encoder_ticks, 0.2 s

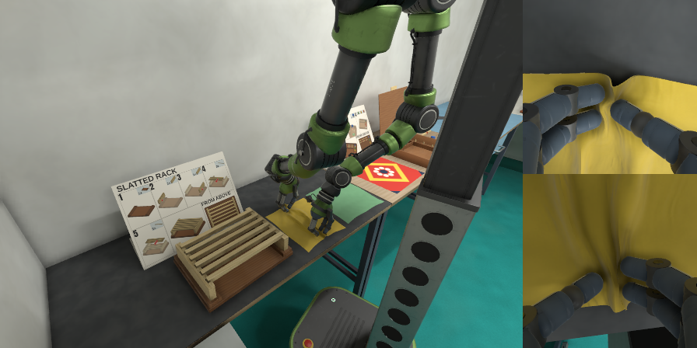R joints -56 -19 82 21 -28 148, 213 6 15, -1 -4 -100, -31 -95 4, 14, tips 0 -14 143, 12 17 145, -12 17 145. L joints -32 11 50 44 -59 82, 395 -52 14, 1 3 -100, -30 -95 -3, 5, tips 0 9 141, 12 -13 144, -12 -13 144. Torso joints 833. Base. Camera -87 753 734, 53 -68 -51, -80 -60 -2
1411,1831,2985,2290,1726,3734,14,0,-14,143,12,17,145,-12,17,145,1678,2179,2619,2550,1376,2983,5,0,9,141,12,-13,144,-12,-13,144,833,0,0,2048

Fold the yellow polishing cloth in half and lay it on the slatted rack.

1416,1837,2978,2291,1718,3731,0,0,-4,139,12,8,142,-12,7,142,1674,2178,2620,2543,1381,2988,0,0,4,140,12,-7,142,-12,-7,143,833,0,0,2048
